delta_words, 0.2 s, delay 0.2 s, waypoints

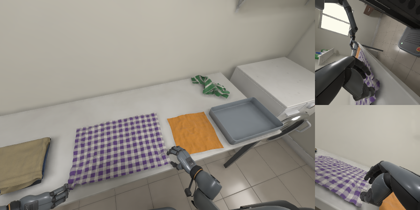R 73 724 266, -53 78 35, -25 -53 81, 33, tips 17 22 123, 26 72 124, 6 72 124, -15 72 121. L -441 729 107, 4 82 57, -99 11 -9, 35, tips 17 -21 124, 26 -73 125, 6 -72 125, -15 -73 121. Base. Head -7 49. Camera 1596, 0 75 66, 100 0 0

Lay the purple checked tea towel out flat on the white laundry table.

R right 4 up 12 near 1 open 4t500498500i500502500m500502500r500502500 L left 4 up 10 near 4 open 3t500502500i500500500m500498500r500500500 B500500500 E499500
